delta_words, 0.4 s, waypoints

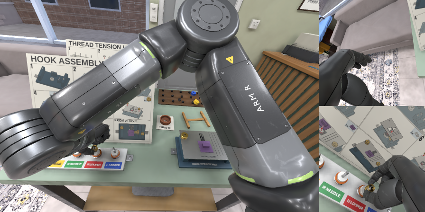R -178 353 199, 0 100 0, -2 0 100, 3, tips 15 34 124, 15 61 125, 7 44 69, -10 41 62, -22 40 56. L -488 104 37, 0 100 0, 48 0 -88, 96, tips 15 12 123, 21 -106 124, 4 -106 125, -13 -107 122, -28 -104 102. Base. Head -29 32. Camera 416, 5 64 76, 100 -8 0

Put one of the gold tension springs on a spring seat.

R down 12 tipaway 0 close 3t500501499i500498500m500500500r500500500l500500500 L right 0 tipaway 0 B500500500 E504501
